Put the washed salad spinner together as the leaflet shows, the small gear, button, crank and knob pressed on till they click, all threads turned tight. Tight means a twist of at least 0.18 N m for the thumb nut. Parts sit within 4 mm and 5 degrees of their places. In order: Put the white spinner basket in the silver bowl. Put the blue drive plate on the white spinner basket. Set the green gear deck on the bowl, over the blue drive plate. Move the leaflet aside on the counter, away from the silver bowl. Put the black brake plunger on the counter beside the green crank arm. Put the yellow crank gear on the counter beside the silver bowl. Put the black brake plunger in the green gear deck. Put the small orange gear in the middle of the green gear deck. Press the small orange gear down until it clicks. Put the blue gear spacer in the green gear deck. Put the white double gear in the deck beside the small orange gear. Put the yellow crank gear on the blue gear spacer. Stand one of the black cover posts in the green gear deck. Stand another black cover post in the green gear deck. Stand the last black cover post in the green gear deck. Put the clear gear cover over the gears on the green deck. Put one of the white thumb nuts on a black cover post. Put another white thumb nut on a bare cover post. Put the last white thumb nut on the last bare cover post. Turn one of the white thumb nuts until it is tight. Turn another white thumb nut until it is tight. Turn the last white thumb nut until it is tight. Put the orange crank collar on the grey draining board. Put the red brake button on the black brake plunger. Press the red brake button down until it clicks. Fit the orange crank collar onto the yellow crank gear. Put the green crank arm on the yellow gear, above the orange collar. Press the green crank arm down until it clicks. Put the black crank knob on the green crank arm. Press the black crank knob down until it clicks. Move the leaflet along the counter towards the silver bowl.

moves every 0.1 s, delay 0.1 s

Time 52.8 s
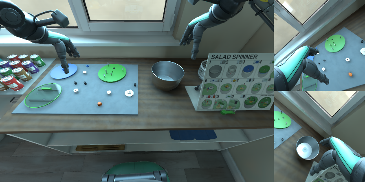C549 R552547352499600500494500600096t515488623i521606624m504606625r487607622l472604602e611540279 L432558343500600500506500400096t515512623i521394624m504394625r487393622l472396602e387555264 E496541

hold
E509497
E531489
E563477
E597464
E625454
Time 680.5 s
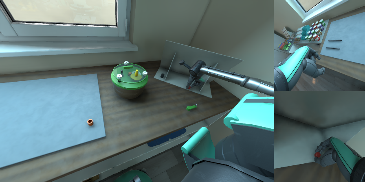C544 R606605386503600505582495557016t515529625i525558627m506560626r490540566l479539560e613534291 L368557233500600500590500457021t515478625i515428625m507457574r490460566l478461560e402561156 E465535

Rt501517495i498495497m500495497r500500497l500500497
Ri499494497
Rt502516495i499492497m500493497r500500497l501500497
R500497500r500500497
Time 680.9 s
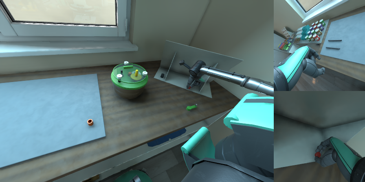C544 R606605386503600504582495557014t515531624i524558625m506561625r490540563l479539557e613534291 L368557233500600500590500457021t515478625i515428625m507457574r490460566l478461560e401561156 E465535

R500493500l501501498
R500488500r500500497l500500498
R500485500
R500484500m500492497r500501497l500500498e503503498
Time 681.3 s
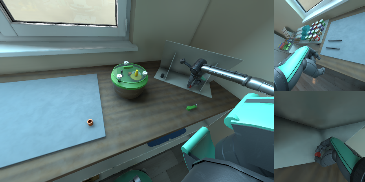C544 R606602386504600505582495557013t515531624i524558625m506561625r490540560l479539554e613534290 L368557233500600500590500457021t515478625i515428625m507457574r490460566l478461560e401561156 E465535

R500484500e501504497
R500489500
Rr499501498l500501499
hold
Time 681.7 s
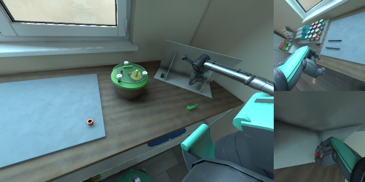C544 R606596386504600505582494557014t515531624i524558625m507561625r490541558l479540553e614535289 L368557233500600500590500457021t515478625i515428625m507457574r490460566l478461560e401561156 E465535

hold
R495493499t502515496r500501499l500501499
R488486498500498500500
R478482496500495500500
R469481495499492500500
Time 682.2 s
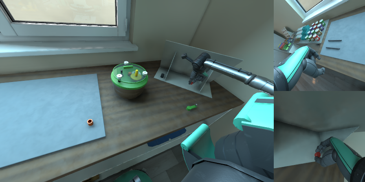C544 R604594385504600505582494558014t516531624i524558625m507561625r490542556l478541551e614535289 L368556233500600500590500457021t515478625i515428625m507457574r490460566l478461560e401561156 E465535

R460479493499489500500
R453478492500486500500
R450479491500483500500
R450480491500481500500
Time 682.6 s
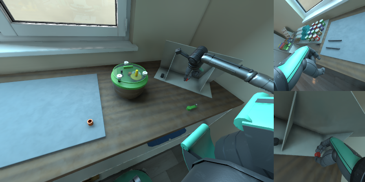C544 R588585382503600505572494569014t516531625i524558625m507561625r490542556l478541551e614534289 L368557233500600500590500457021t515478625i515428625m507457574r490460566l478461560e401561156 E465535

R452480492499481501500
R454481492499481501500
R456482492500481501500
R458483493500481500500
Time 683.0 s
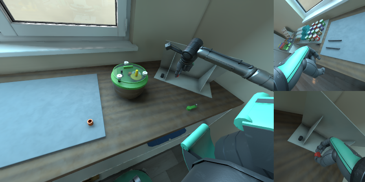C544 R568577379502600505551495586014t516531625i524558625m507561625r490542556l478541551e613534291 L368557233500600500590500457021t515478625i515428625m507457574r490460566l478461560e401561156 E465535

R459483493500481500500
R459483493500481501500
R459483493500481501500
R460483493500481500500
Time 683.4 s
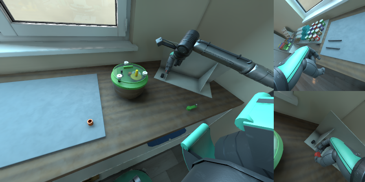C544 R551570376500600506526494596014t516531625i524558625m507561625r490542556l478541551e611533294 L368557233500600500590500457021t515478625i515428625m507457574r490460566l478461560e401561156 E465535

R460483493500481500500
R460483493500481501500
R458483493500481501500
R457483493500481500500
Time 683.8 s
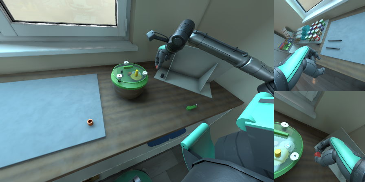C544 R534563373499600506499494600014t516531625i524558625m507561625r490542556l478541551e607531300 L368557233500600500590500457021t515478625i515428625m507457574r490460566l478461560e401561156 E465535

R455484493500481500500
R453485492499481501500e481491521
R450487491499481501500e478488522
R448490491500482501500e475487522
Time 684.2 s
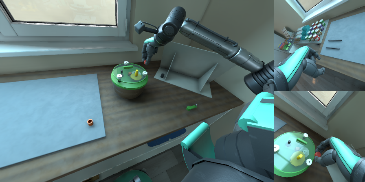C544 R515557369497600505472495596014t516531625i524558625m507561625r490542556l478541551e600529309 L368557233500600500590500457021t515478625i515428625m507457574r490460566l478461560e402561156 E465535

R449498491500484500500e474490522
R453504492500486500500
R464513494500489500500
R476519496501492501500
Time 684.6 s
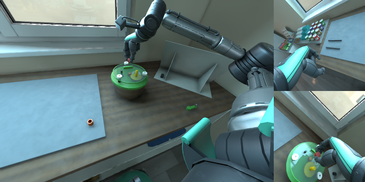C544 R494555366497600503450496586014t516531625i524558625m507561625r490542556l478541551e589525318 L368557233500600500590500457021t515478625i515428625m507457574r490460566l478461560e402561156 E465535

R488521498 L501499499
R496517499500498501500
R499510499
hold
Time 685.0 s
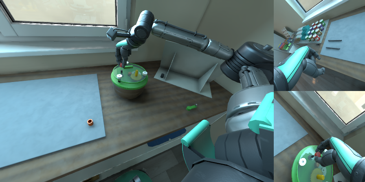C544 R487563364496600504443495582014t516531625i524558625m507561625r490542556l478541551e586526320 L368557233500600500590500457021t515478625i515428625m507457574r490460566l478461560e401561156 E465535

hold
hold
hold
R500503500
R500507499
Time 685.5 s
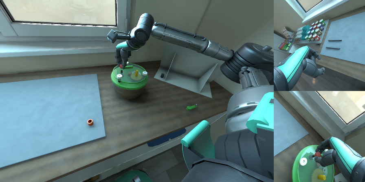C544 R487564364496600503443495582014t516531625i524558625m507561625r490542556l478541551e586526320 L368557233500600500590500457021t515478625i515428625m507457574r490460566l478461560e402561156 E465535

R500509499
R500508499
R500505500
R501504500
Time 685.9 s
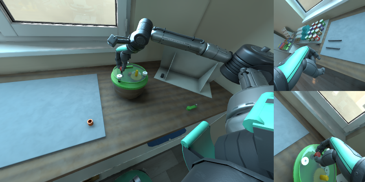C544 R487567364496600503443495582014t516531625i524558625m507561625r490542556l478541551e586527320 L368557233500600500590500457021t515478625i515428625m507457574r490460566l478461560e402561156 E465535

R501503501i498493498m499492496
R500504501
R500504500
R500505500
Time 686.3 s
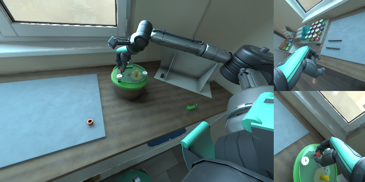C544 R487569364496600504443495582014t516531625i524558626m506560625r490542556l478541551e586528320 L368557233500600500590500457021t515478625i515428625m507457574r490460566l478461560e401561156 E465535

hold
R500504500
hold
Ri499494498m500494498
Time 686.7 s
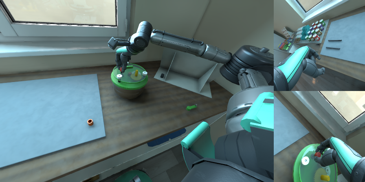C544 R487569364495600504443494582013t516530625i524558626m506560624r490542556l478541551e586528320 L368557233500600500590500457021t515478625i515428625m507457574r490460566l478461560e401561156 E465535

hold
hold
R500499500
R500496500
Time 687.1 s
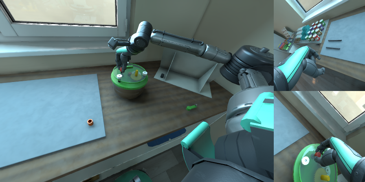C544 R487569364495600504443494582013t516530625i524558625m506560624r490542556l478541551e586528320 L368557233500600500590500457021t515478625i515428625m507457574r490460566l478461560e401561156 E465535

R499497501500499499500
R499498502500500498500
R499500501
hold
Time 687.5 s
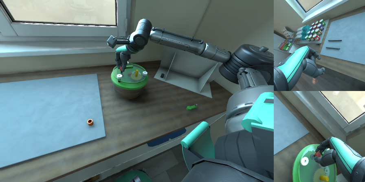C544 R487568365497600503443496582014t516531625i524558626m506560625r490542556l478541551e586527320 L368557233500600500590500457021t515478625i515428625m507457574r490460566l478461560e401561156 E465535

R500501500
R500502500
R500503500
R500503500
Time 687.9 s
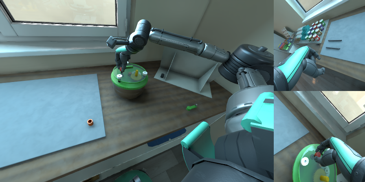C544 R487569365497600503443496582014t516531625i524558626m506560625r490542556l478541551e585527320 L368557233500600500590500457021t515478625i515428625m507457574r490460566l478461560e401561156 E465535

Rt500516495
hold
R500500499
hold
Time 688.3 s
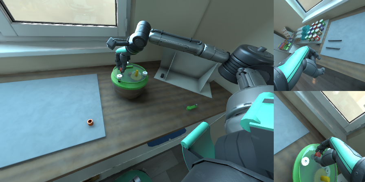C544 R487569365497600503443496582013t515531625i524558626m506560625r490542556l478541551e585528320 L368557233500600500590500457021t515478625i515428625m507457574r490460566l478461560e402561156 E465535

hold
R501500500
hold
R501499500
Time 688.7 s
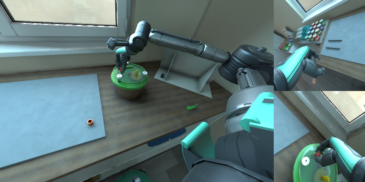C544 R487570364497600503443496582013t515531625i524558626m506560625r490542556l478541551e585528320 L368557233500600500590500457021t515478625i515428625m507457574r490460566l478461560e402561156 E465535

R501499501
R500499501
hold
R499500501
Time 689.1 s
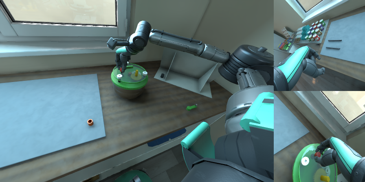C544 R487569365497600503443496582014t515531625i524558626m506561625r490542556l478541551e585528320 L368557233500600500590500457021t515478625i515428625m507457574r490460566l478461560e402561156 E465535

R499500500
hold
R500501499
R501502499
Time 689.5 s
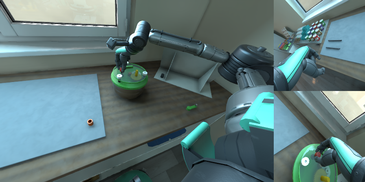C544 R487569365497600503443496582013t515531625i524558626m506561625r490542556l478541551e585528320 L368557233500600500590500457021t515478625i515428625m507457574r490460566l478461560e402561156 E465535

R501502500
hold
R500501500
hold
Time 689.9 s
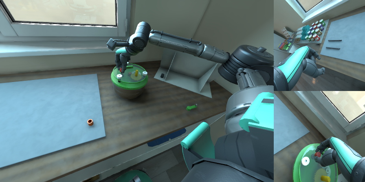C544 R487570365497600503443496582014t515531625i524558626m506561625r490542556l478541551e585528320 L368557233500600500590500457021t515478625i515428625m507457574r490460566l478461560e402561156 E465535

hold
hold
R500502500t501512496i499495498m500495498
Rt500504499i500498499m500498499
Rt500499500i500501500m500501500
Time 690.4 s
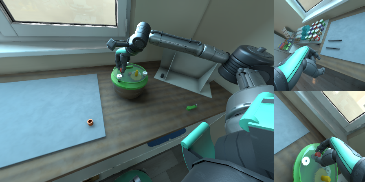C544 R487570365497600503443496582014t515531624i524558626m506561625r490542556l478541551e585528320 L368557233500600500590500457021t515478625i515428625m507457574r490460566l478461560e402561156 E465535

Rt500499500i500501500m500501500
Rt500498500i500502500m500502500
Rt500498500i500503500m500502500
Rt500495500i500508500m500506500r500499501l500499501
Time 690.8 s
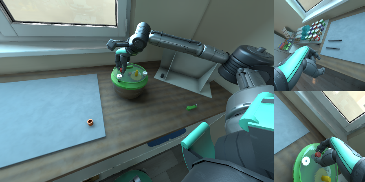C544 R487570365497600503443496582018t515529625i524560626m506562625r490542556l478541551e585528320 L368557233500600500590500457021t515478625i515428625m507457574r490460566l478461560e402561156 E465535

Rt500494500i499509500m500507500r500497503l501498503
Rt500497500m500505500r500498506l501498505
Rl500499503
Rr500500503l500500502
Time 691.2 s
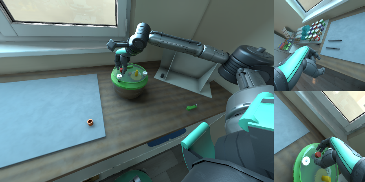C544 R487571365497600503443496582031t515524625i524569626m506569625r490540559l479539554e585528320 L368557233500600500590500457021t515478625i515428625m507457574r490460566l478461560e402561156 E465535

Rr500500502l500500502
Rr500500502
Rr500500502
Rr500500502l501500502
R500499500r500500502
R500494500r500500502
